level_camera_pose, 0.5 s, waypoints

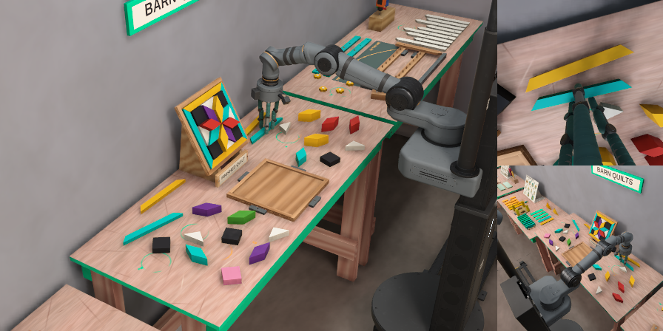R 72 1354 2309, -5 100 3, 5 -2 100, 35. Base. Camera 1377, 0 55 83, 100 0 0
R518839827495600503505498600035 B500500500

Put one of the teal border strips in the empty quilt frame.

R518828826495600503502497600029
